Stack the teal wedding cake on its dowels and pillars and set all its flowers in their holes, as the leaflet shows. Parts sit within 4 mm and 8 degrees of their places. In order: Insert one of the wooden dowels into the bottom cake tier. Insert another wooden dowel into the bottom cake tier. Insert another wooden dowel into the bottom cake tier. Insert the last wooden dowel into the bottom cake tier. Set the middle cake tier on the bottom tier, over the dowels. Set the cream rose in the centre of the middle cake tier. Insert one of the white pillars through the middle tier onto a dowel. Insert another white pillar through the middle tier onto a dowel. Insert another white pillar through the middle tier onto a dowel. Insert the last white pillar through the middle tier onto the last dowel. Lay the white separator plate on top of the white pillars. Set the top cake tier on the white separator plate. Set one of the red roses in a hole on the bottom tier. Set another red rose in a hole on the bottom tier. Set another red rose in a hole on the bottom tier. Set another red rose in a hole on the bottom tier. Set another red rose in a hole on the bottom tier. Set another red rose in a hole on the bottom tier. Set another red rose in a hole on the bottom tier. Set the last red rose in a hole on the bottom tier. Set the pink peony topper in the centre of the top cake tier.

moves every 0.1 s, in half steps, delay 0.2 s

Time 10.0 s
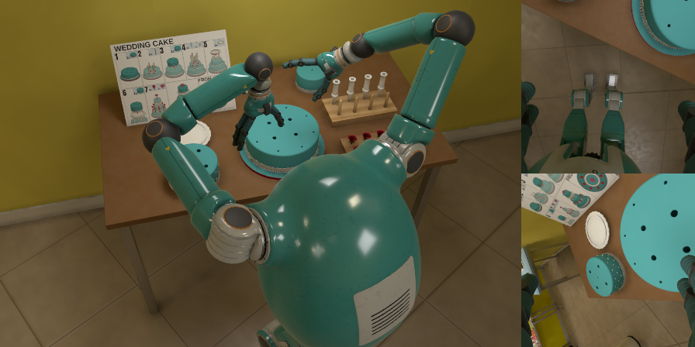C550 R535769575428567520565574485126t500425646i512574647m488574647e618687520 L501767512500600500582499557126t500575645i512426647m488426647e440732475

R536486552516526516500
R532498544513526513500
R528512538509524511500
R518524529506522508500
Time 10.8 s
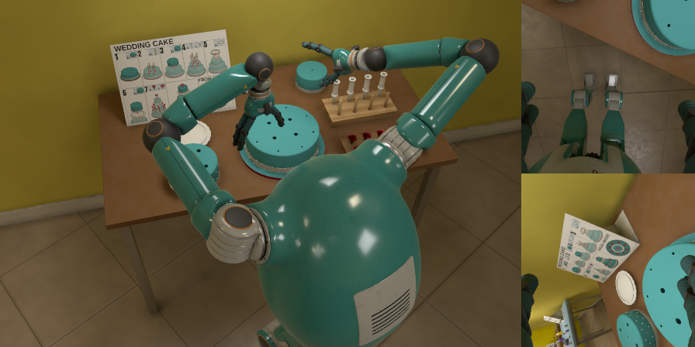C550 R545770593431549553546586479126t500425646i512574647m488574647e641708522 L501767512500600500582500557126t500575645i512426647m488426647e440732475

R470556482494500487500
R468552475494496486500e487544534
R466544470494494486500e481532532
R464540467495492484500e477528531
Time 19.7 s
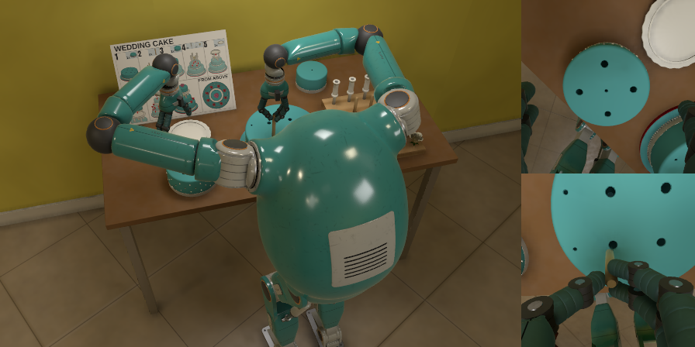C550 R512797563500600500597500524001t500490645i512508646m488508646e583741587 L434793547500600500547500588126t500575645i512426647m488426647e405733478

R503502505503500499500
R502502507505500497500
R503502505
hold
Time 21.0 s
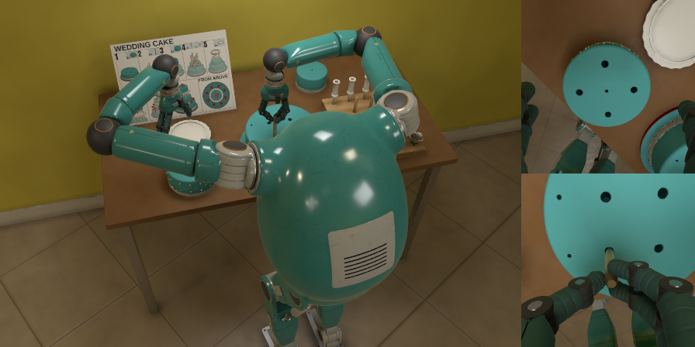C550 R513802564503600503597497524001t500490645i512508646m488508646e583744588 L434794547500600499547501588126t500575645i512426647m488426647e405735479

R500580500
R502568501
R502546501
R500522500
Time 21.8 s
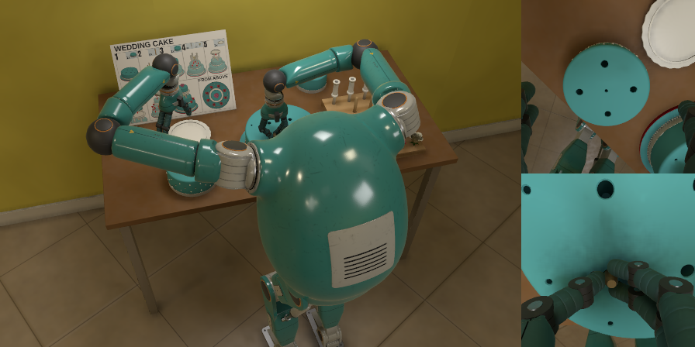C550 R513820564502600503597498524001t500490645i512508646m488508646e582754587 L434793547500600500547500588126t500575645i512426647m488426647e405735478

Rt500499500i500501500m500501500
R500500500t500495500i500506500m500506500
Rt500492501i500509501m500509501
R500496500t500492501i500509501m500510501
R500484500t500493501i500507500
R503470503500502500500t500497500
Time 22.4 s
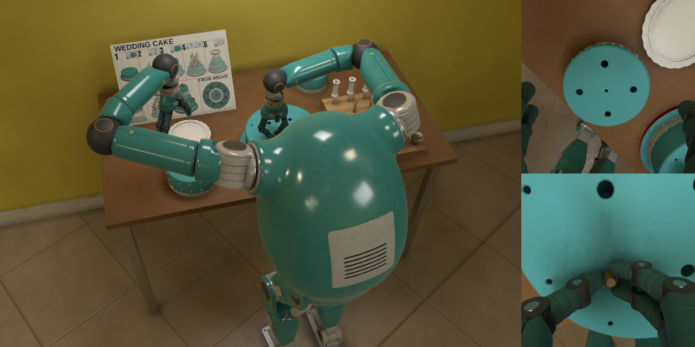C550 R513820564502600503597498524008t500486645i512512646m488512646e582754588 L434793547500600500547500588126t500575645i512426647m488426647e405735478

R522458516500508500500i500501500m500501500
R545450529500514500500t500501500
R574456549500520500500
R595468562500526500500m500499500
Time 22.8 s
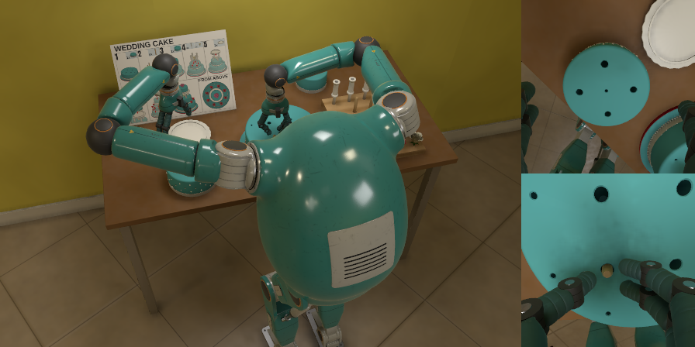C550 R514814566502600503598497522021t500480645i512518646m488518647e585751588 L434793547500600500547500588126t500575645i512426647m488426647e405735478

R606480570498530499500
R609490573498532499500e618474479
R609502573500532500500
R609510571500532500500
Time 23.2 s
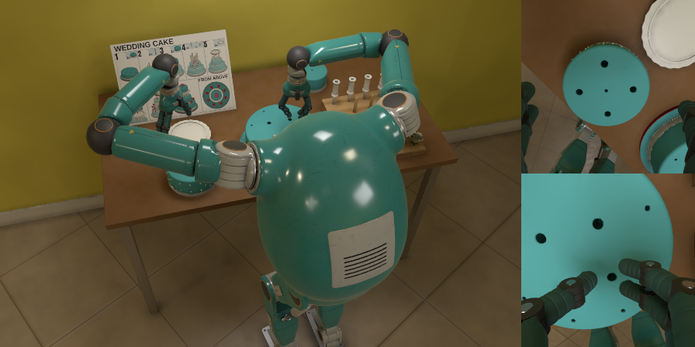C550 R533807578502600502600498503019t500481646i512518647m488518647e607745588 L434793547500600500547500588126t500575645i512426647m488426647e405735478

R607512571500530500500
R607514571499530502500
R607516572499530502500
R607518571500530500500
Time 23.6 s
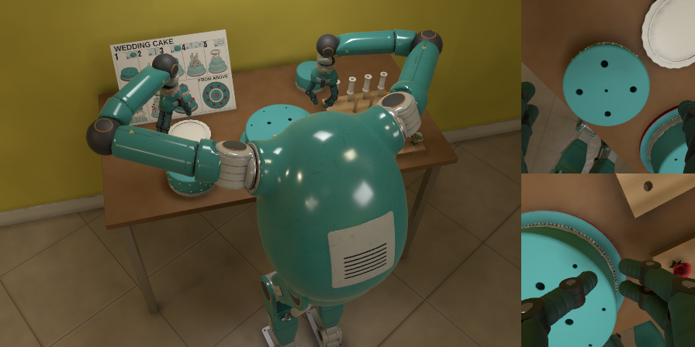C550 R556808594501600501598499479019t500481646i512518647m488517647e630742580 L434793547500600500547500588126t500575645i512426647m488426647e405735478

R601522566500528500500e544486468
R587526557502524501500
R562524541502518501500
R538518525500512500500
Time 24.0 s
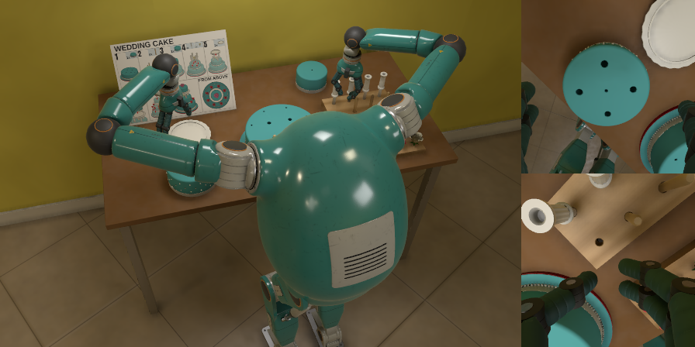C550 R579812609500600499591500458019t500481646i512518647m488517647e643739572 L434793547500600500547500588126t500575645i512426647m488426647e405735478

R517510512
hold
hold
hold
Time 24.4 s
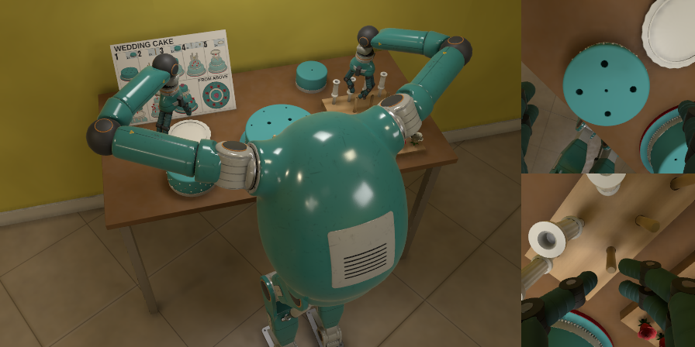C550 R588816615499600499586500449019t500481646i512518647m488517647e646739570 L434793547500600500547500588126t500575645i512426647m488426647e405735478

hold
R498514499e501516503 Le497512501
R499528497t500504500i500495500m500495500
R499534497501500498500t500505500i500494500m500494500
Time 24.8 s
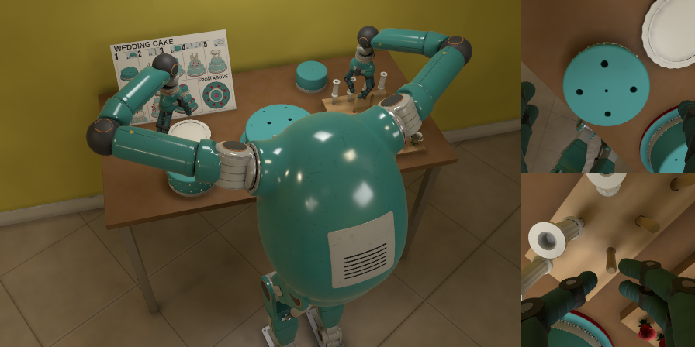C550 R588816615500600500586500450019t500481646i512518647m488517647e646739570 L434793547500600500547500588126t500575645i512426647m488426647e405735478

R499524502t500505500i500494500m500494500
R501524498t500505500i500494500m500494500
Rt500505500i500494500m500494500
Rt500505500i500494500m500494500
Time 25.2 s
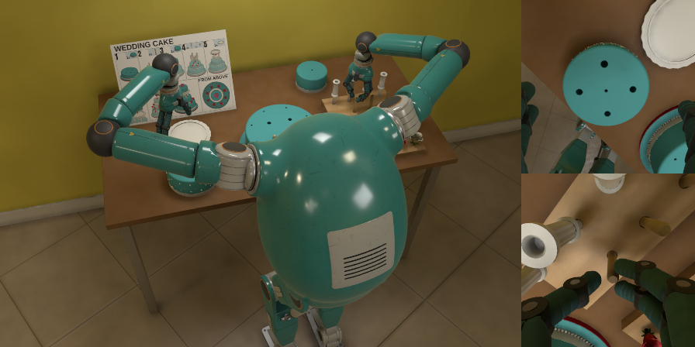C550 R588822615500600500586500450010t500486646i512513647m488513647e645743571 L434793547500600500547500588126t500575645i512426647m488426647e404736479

Rt500505500i500494499m500494499
Rt500503498i500497498m500497498
hold
R500498500
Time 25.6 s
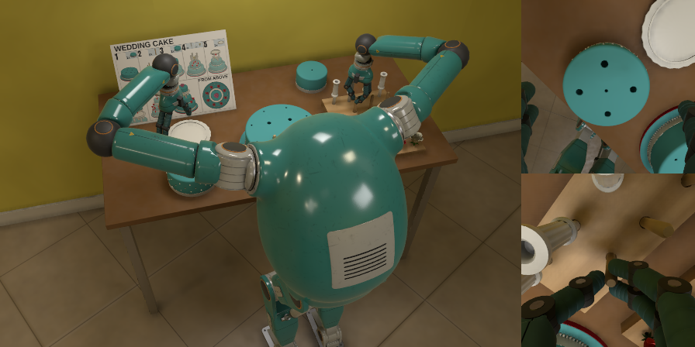C550 R588824615500600500586500450001t500489646i512508648m488508648e645744571 L434793547500600500547500588126t500575645i512426647m488426647e404736479

R500484500
R498466499
R489444494500496500500
R472430489500492500500
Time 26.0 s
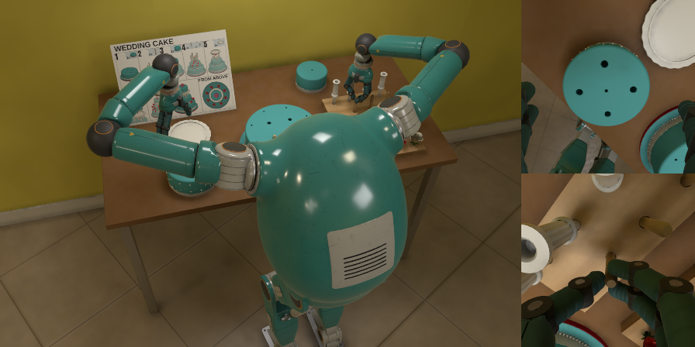C550 R588822615500600500586500450001t500490645i512508646m488507646e645743571 L434793547500600500547500588126t500575645i512426647m488426647e404736479

R440428478500484500500
R409436464500474500500
R392446457500468500500
R386454455498468499500e433498545
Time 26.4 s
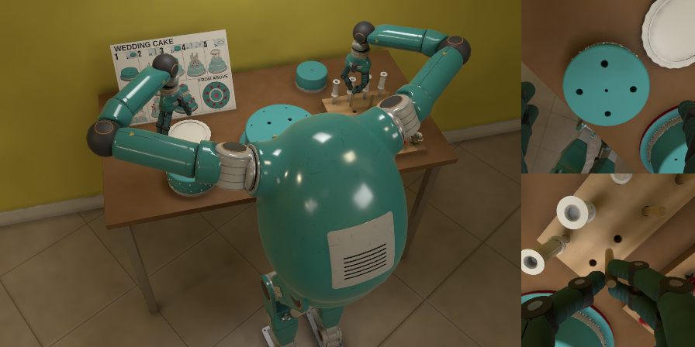C550 R581809612500600501589500455001t500490645i512508646m488507646e644739571 L434793547500600500547500588126t500575645i512426647m488426647e404736479

R382462455497466501500e419498547
R381468453499466502500e412502545
R381476453500466500500e403504540
R379486450498468499500e393506537
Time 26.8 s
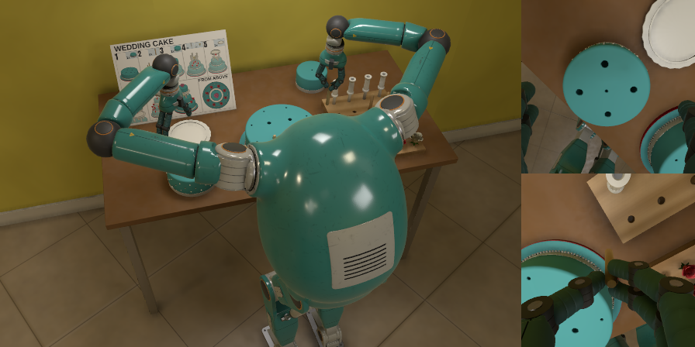C550 R558798603500600501598500479001t500490645i512508646m488507646e630739581 L434794547500600499547501588126t500575645i512426647m488426647e404737479

R377490450499468502500
R382502449497468501500
R386502455499470502500
R400512457499474502500
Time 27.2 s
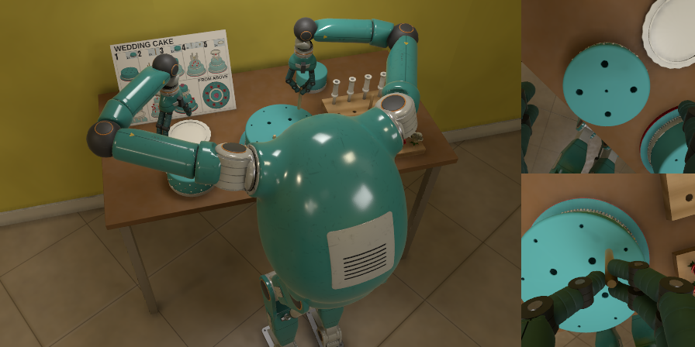C550 R532795592501600501600499503001t500490645i512508646m488507646e607741589 L434794547500600499547501588126t500575645i512426647m488426647e404737479

R428514468499480502500
R456512481500488500500
R479506493500494500500
hold
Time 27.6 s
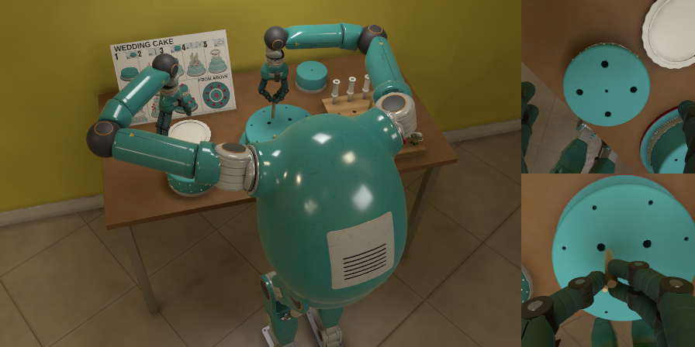C550 R511796583500600500597500523001t500490645i512508646m488507646e586743590 L434793547500600500547500588126t500575645i512426647m488426647e404737479

hold
hold
R499510502503500497500e492514506 Le497512501
R499520504504500493500
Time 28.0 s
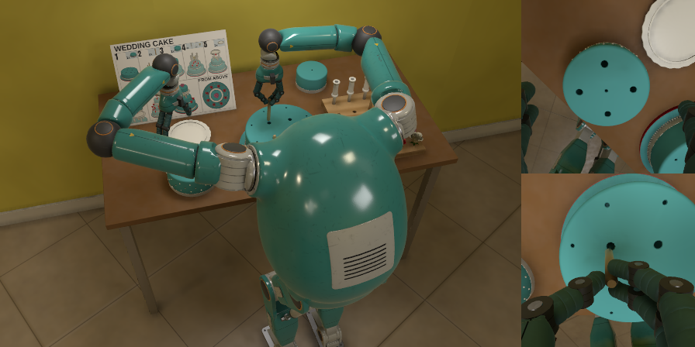C550 R508797582500600500597500526001t500490645i512508646m488507646e583743589 L434793547500600500547500588126t500575645i512426647m488426647e404737479

R499528502
R497522503
R502548501
R502558501
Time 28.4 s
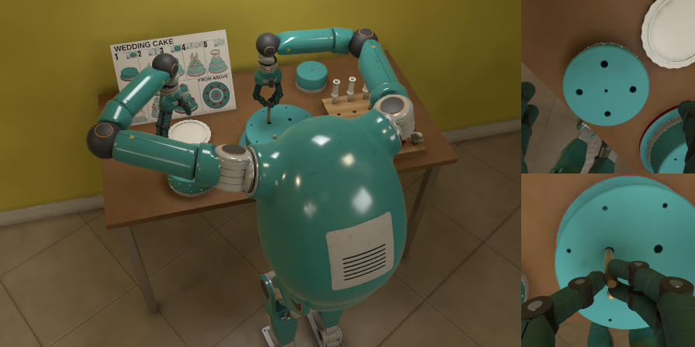C550 R508801583503600502597496526001t500490645i512508646m488507646e581746590 L434793547500600500547500588126t500575645i512426647m488426647e404739479

R500566500
R500568500
R500554500502500501500
R500534500
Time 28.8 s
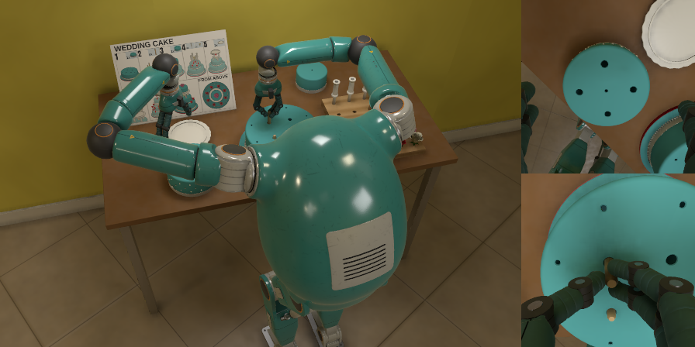C550 R508814583503600502597496526001t500490645i512508646m488507646e581752590 L434793547500600500547500588126t500575645i512426647m488426647e404739479

R500516500
hold
hold
Rt500501500i500499500m500499500
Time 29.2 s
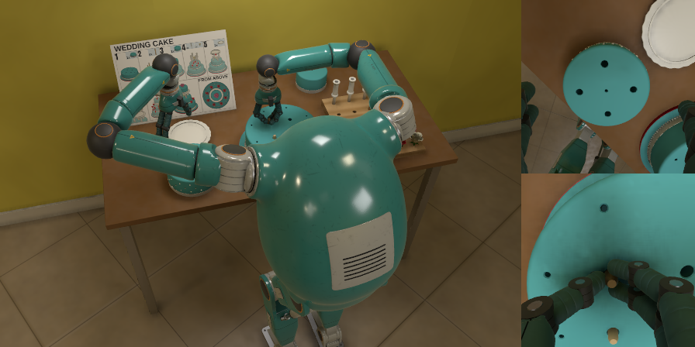C550 R508820583503600503597496526001t500490645i512508646m488507646e581757590 L434793547500600500547500588126t500575645i512426647m488426647e404739479

R500500500t500497500i500503500m500504500
R500498500t500493500i500508500m500508500
R500496500t500492501i500509500m500510500
R500486500i500508500
R504476501i500504500
R518468508500504500500
R537466514500510500500
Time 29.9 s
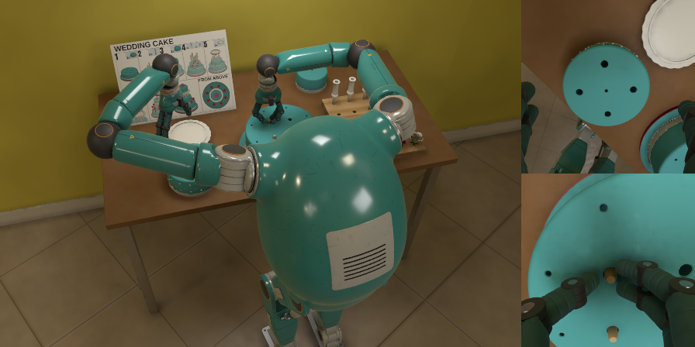C550 R508819583503600503597496526016t500483645i512516646m488516646e581756590 L434793547500600500547500588126t500575645i512426647m488426647e404739479

R568464524498516499500
R596464535498522499500
R612470543500526500500
R618478545499528502500
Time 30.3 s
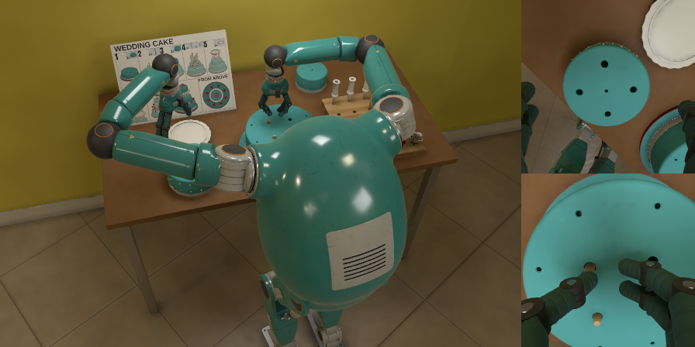C550 R516811586503600502598496519019t500482646i512517646m488518646e590752591 L434793547500600500547500588126t500575645i512426647m488426647e404739479

R621490543499528502500e618476473
R620500545500528500500
R620508545500528500500
R621516543500528500500
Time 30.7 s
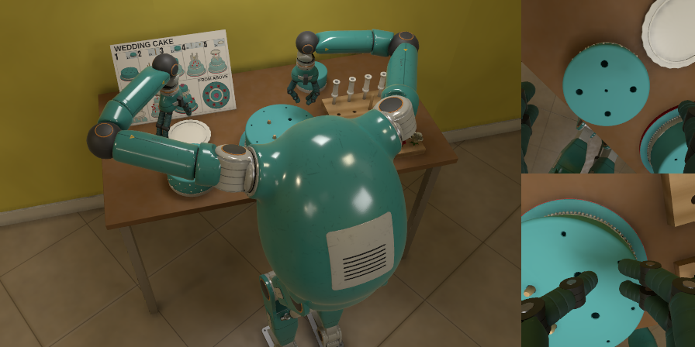C550 R541807595502600501600498499019t500482646i512517646m488518646e615747588 L434793547500600500547500588126t500575645i512426647m488426647e404739479

R620516545500528500500
R622516546500528500500
R622514546500528500500
R620514545500526500500
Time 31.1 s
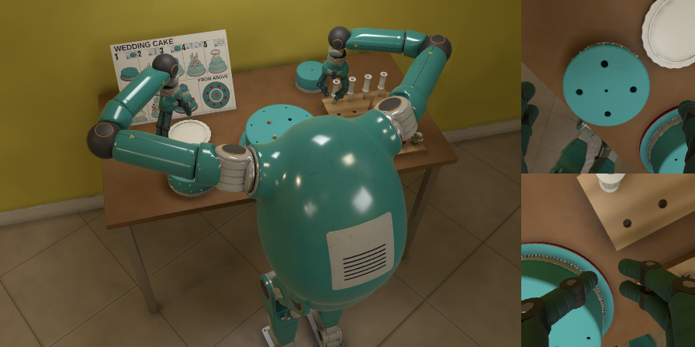C550 R567809605501600500597499477019t500482646i512517646m488518646e636744578 L434793547500600500547500588126t500575645i512426647m488426647e404738479

R610516542502524501500
R598522536502524501500
R569520527500518500500
R543516516500510500500e508494490
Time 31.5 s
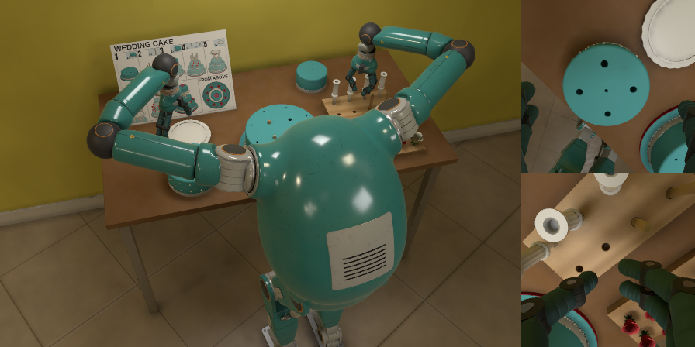C550 R592813615500600500591500458019t500482646i512517646m488518646e649741567 L434793547500600500547500588126t500575645i512426647m488426647e404738479

R518510508500506500500e501492496
hold
R500500500
hold
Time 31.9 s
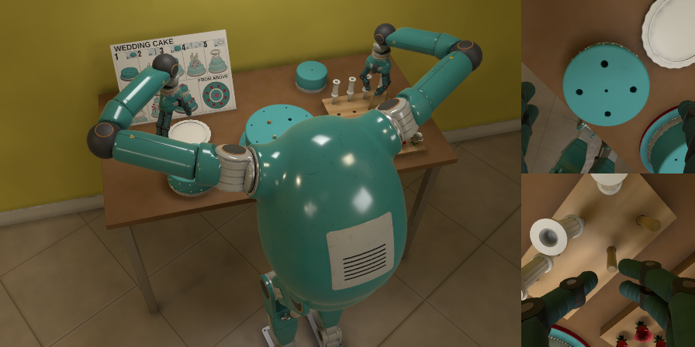C550 R603816619500600500586500450019t500482646i512517646m488518646e651739564 L434793547500600500547500588126t500575645i512426647m488426647e404739479

R500502500e503512499 Le497514501
R498514499
R499526497t500505500i500496500m500496500
R500526500t500506500m500495500
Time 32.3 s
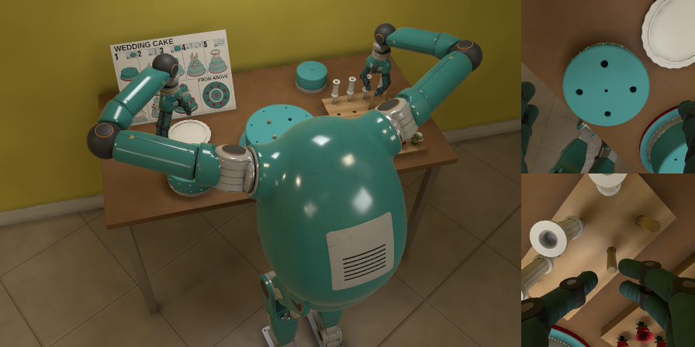C550 R603817619500600500586500449019t500482646i512517646m488518646e652740564 L434793547500600500547500588126t500575645i512426647m488426647e404740479

R501534498i500496500
R500522500t500506500i500495500m500495500
Rt500506500i500495500m500495500
Rt500506500i500495500m500495500
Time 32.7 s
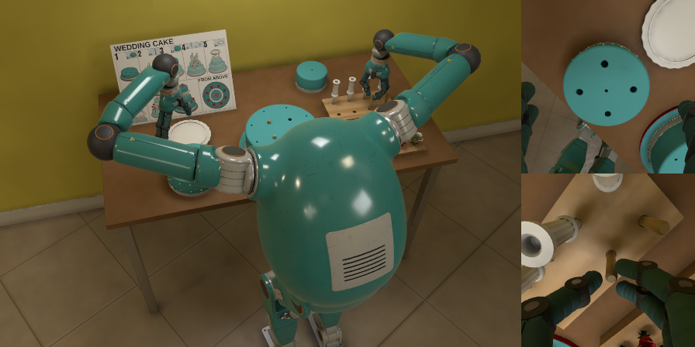C550 R603823618500600500586500449010t500487646i512514646m488514646e651743565 L434793547500600500547500588126t500575645i512426647m488426647e404740479

Rt500505500i500495500m500495500
Rt500500499i500501500m500495500
Ri500501500m500494500
R500498500t500506497i500497498m500497498
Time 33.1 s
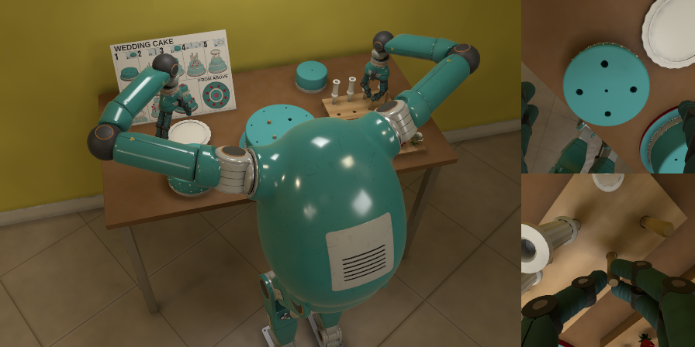C550 R603824618500600500586500449002t500491646i512510647m488510647e651743565 L434793547500600500547500588126t500575645i512426647m488426647e404740479

R500488500t500507498m500499499
R500472500i500495499m500501499
R495452496500498500500i500496499m500499499
R486440491500494500500
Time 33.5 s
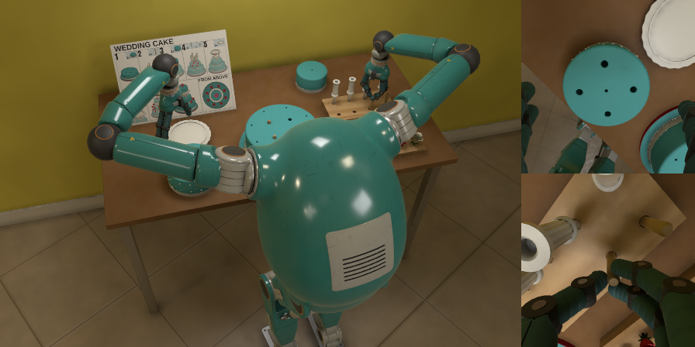C550 R603823618500600500586500449000t500492645i512511647m488507647e651742565 L434793547500600500547500588126t500575645i512426647m488426647e404740479

R462438475500488500500
R436442456500480500500
R417450444500474500500
R409460437500470500500
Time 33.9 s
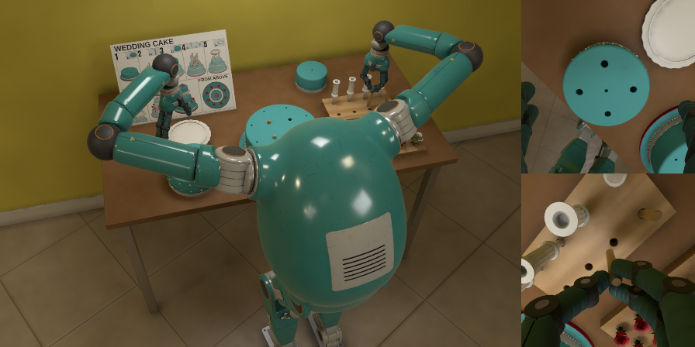C550 R599811616500600500589500454000t500494645i512511647m488508646e652739564 L434793547500600500547500588126t500575645i512426647m488426647e404740479

R405466436498470499500e469500532
R403470435497470501500e458500539
R404476433497470501500
R404480433498470499500
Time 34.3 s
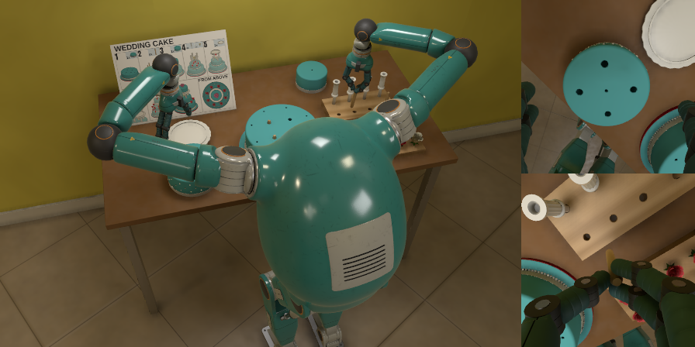C550 R581801603501600501596500473000t500494645i512511647m488508646e647738568 L434793547500600500547501588126t500575645i512426647m488426647e404740479

R404482433499470502500
R402486433499470502500
R402490433497472501500e408506550
R404494433498472499500e399504545 Le500498500
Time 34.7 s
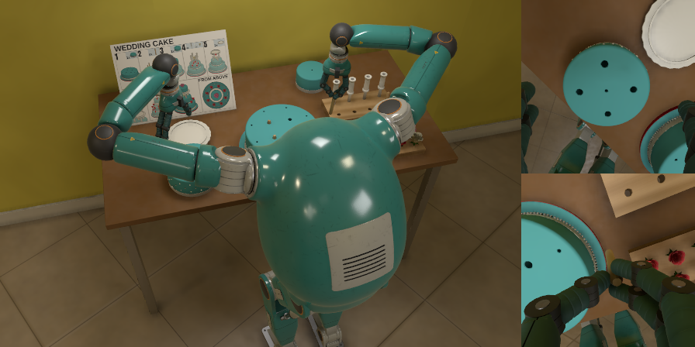C550 R560796588500600501600500496000t500494645i512511647m488508646e635741579 L434793547500600500547501588126t500575645i512426647m488426647e404741479

R411500438498474499500
R420504447499476502500
R445516461497484501500
R467508479499490502500
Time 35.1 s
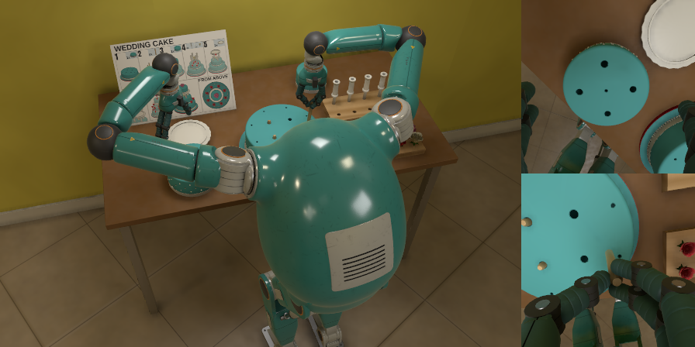C550 R540794574501600501599499517000t500494645i512511647m488508646e613742588 L434792547499600500547500588126t500575645i512426647m488426647e404740479

R486506491
R497502497
hold
hold
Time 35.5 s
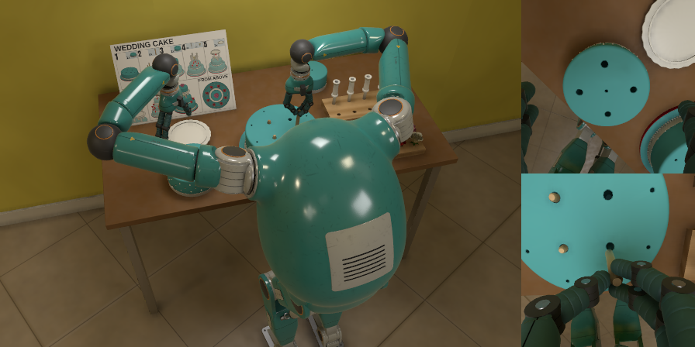C550 R532797568500600500597500526000t500494645i512511647m488508646e603744591 L434793547500600500547501588126t500575645i512426647m488426647e404740479

R494508498507500492500e472510508 Le499514502
R488518498511500485500
R490524499508500488500
R496522501
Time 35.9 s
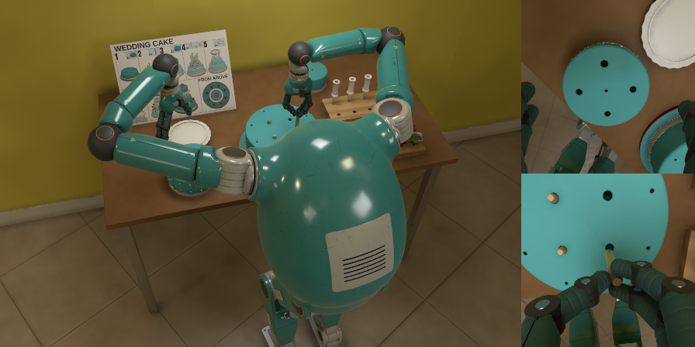C550 R531799568504600503597495526000t500494645i512511647m488508646e601745591 L434794547500600499547501588126t500575645i512426647m488426647e403741479

R503544499
R502554501500500500500
R500568500
R500572500
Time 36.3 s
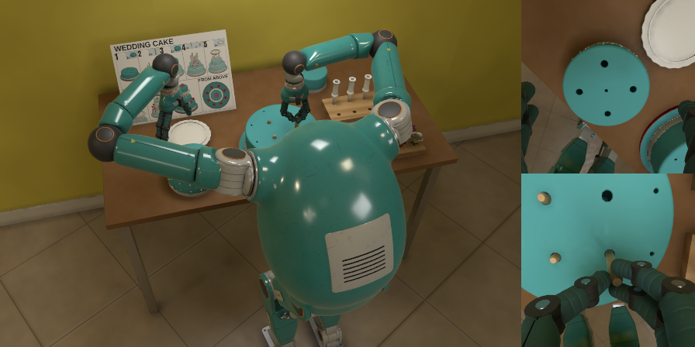C550 R530806568508600506596491525000t500494645i512511647m488508646e596748592 L434793547500600500547500588126t500575645i512426647m488426647e403742479

R500560500
R502540501
R500518500
R500504500
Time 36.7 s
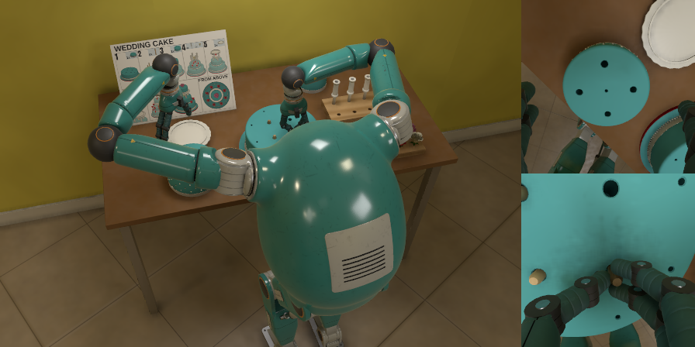C550 R530819568508600506596491525000t500494645i512511647m488508646e596757592 L434793547500600500547500588126t500575645i512426647m488426647e403742479

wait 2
Rt500501500i500497499m500500499
Rt500495500i500501499m500504500
R500502500t500489501i500505500m500508501
R500498500t500487501i500506500m500509501
R500486500t500486501i500506500m500509501
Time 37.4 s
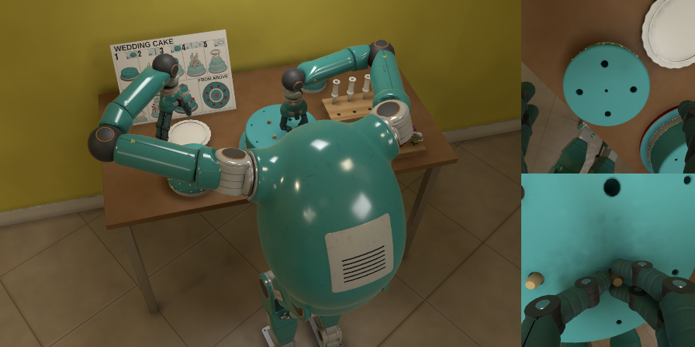C550 R530820568507600506596492526000t500495645i512511647m488508646e596758592 L434793547500600500547500588126t500575645i512426647m488426647e403742479

R504474501t500489501
R521460513500506500500t500496500m500502500
R542454526500512500500t500501500i500500499e554462494
R572458544499518502500e589460485
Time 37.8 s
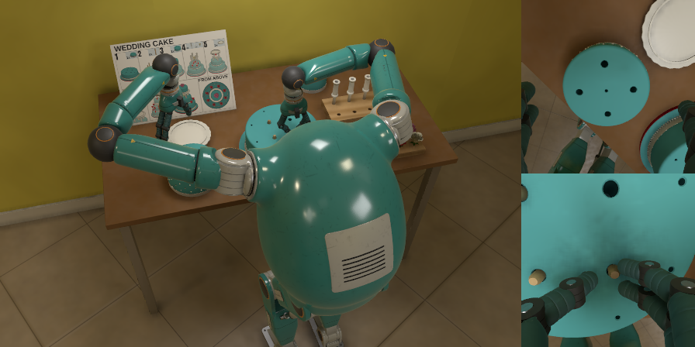C550 R530817568507600506596491525020t500480645i512517647m488517647e596757592 L434793547500600500547500588126t500575645i512426647m488426647e403742479

R595464558499522502500e619464471
R607474564499526502500
R608480569499528502500i500500501
R611494567497528501500
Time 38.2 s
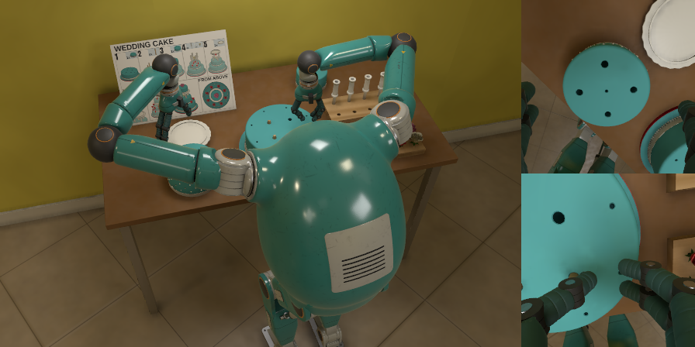C550 R545809577507600505599493513020t500481645i512517646m488518647e615749589 L434793547500600500547501588126t500575645i512426647m488426647e403742479

R611500567499528502500
R611508567501528503500
R609512567501528503500
R609516567501528503500
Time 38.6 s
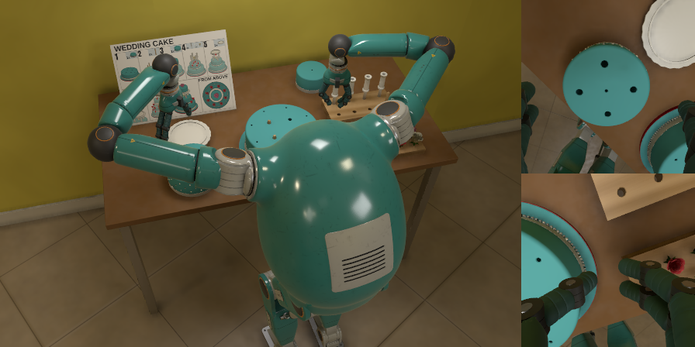C550 R568806591505600502600495492019t500481645i512518647m488518647e639744576 L434793547500600500547500588126t500575645i512426647m488426647e403742479

R611516567501526503500
R611514565501526503500
R607516564501526503500
R600522560501524503500
